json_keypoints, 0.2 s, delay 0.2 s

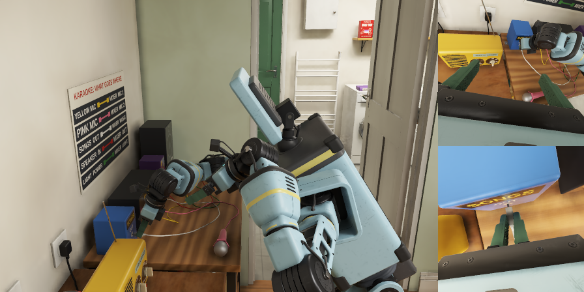R 641 73 59, 44 1 -90, 0 -100 -1, 11. L 400 273 310, 73 -34 -59, -36 -93 9, 110. Base. Camera 279 1220 725, 7 -95 -29, -100 -7 -1
{"right": {"points": [588.0, 71.9, 166.8, 640.7, 88.6, 59.2, 640.7, 57.7, 58.8]}, "left": {"points": [311.8, 314.5, 380.9, 376.3, 213.0, 316.3, 423.0, 333.7, 304.1]}, "base": [0.0, 0.0, 0.000]}

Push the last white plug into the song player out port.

{"right": {"points": [607.5, 71.2, 166.2, 660.1, 82.8, 58.5, 660.1, 62.8, 58.2]}, "left": {"points": [312.7, 314.7, 380.6, 377.2, 213.2, 316.1, 423.9, 333.9, 303.8]}, "base": [-0.3, 0.0, 0.000]}
